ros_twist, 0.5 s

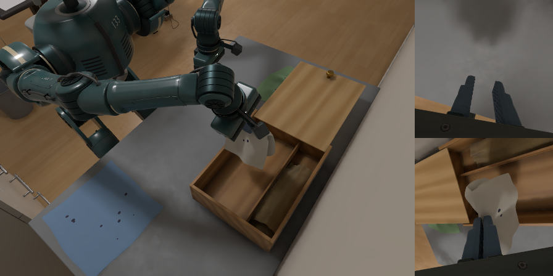R 634 6 225, 10 43 -90, 0 -90 -43, 2. L 388 170 125, -1 1 -100, 15 -99 -1, 28. Base. Camera 833 -355 739, -40 43 -80, 79 62 -6

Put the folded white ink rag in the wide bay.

right_twist: {linear: {x: 0.014, y: 0.007, z: -0.016}, angular: {x: 0.04, y: 0.01, z: 0.00}}
right_gripper: {position: 0.000}
left_twist: {linear: {x: 0.000, y: 0.000, z: 0.000}, angular: {x: 0.00, y: 0.00, z: 0.00}}
left_gripper: {position: 0.028}
cmd_vel: {linear: {x: 0.000, y: 0.000}, angular: {z: 0.000}}
